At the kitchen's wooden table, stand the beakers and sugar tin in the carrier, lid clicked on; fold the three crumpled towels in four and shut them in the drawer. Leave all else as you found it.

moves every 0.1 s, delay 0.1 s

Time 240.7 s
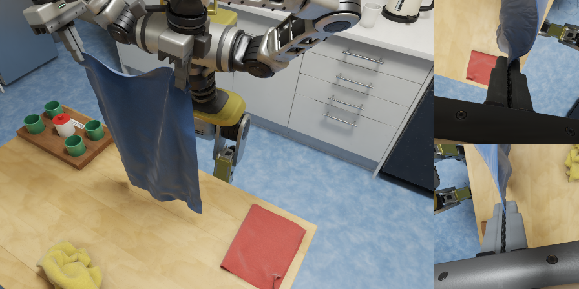C547 R426604411523597489460499408002e387564483 L483602387487599505539500592002e556568404

hold
hold
hold
hold
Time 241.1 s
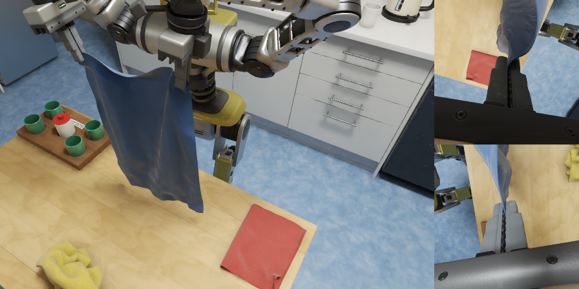C547 R426604411523597489460499408002e387564483 L483602387487599505539500592002e556568404

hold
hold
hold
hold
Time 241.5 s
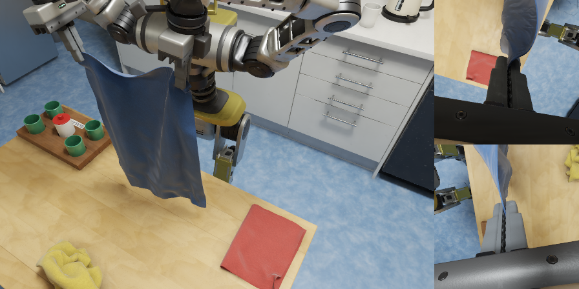C547 R426604411523597489460499408002e387564483 L483602387487599505539500592002e556568404

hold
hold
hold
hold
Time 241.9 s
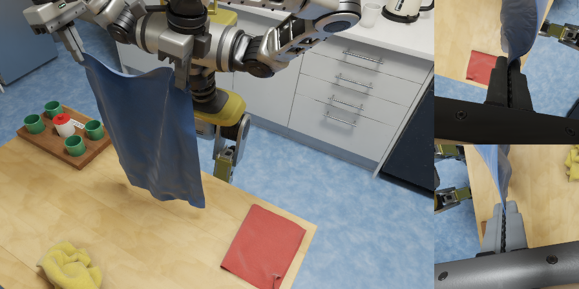C547 R426604411523597489460499408002e387564483 L483602387487599505539500592002e556568404

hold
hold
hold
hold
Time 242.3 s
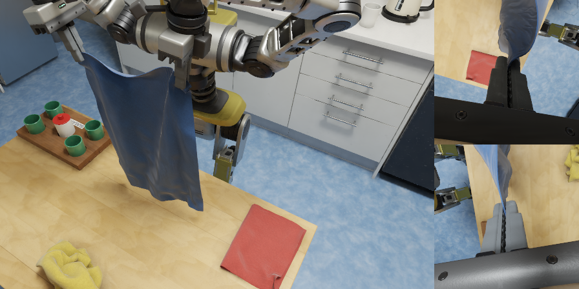C547 R426604411523597489460499408002e387564483 L483602387487599505539500592002e556568404

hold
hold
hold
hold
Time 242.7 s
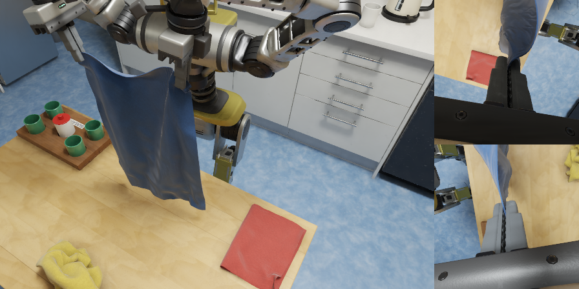C547 R426604411523597489460499408002e387564483 L483602387487599505539500592002e556568404

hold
R498501503 L503502501499501498500
R496503505e492505502 L505504501499501496500
R494504507e488508503 L507505502498500494500
R493504508e488509504 L508507501497500493500
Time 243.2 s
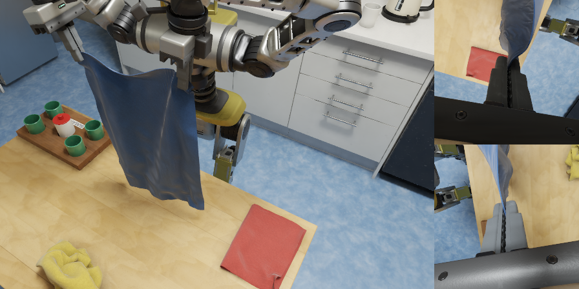C547 R425604413523597489460499408002e386565484 L485603387491600504540500592002e556568404

R493504507e489509504 L507506501498500494500
R495503506501500500500e491508502 L506505502499501495500
R496502503e495504501 L504503501
hold
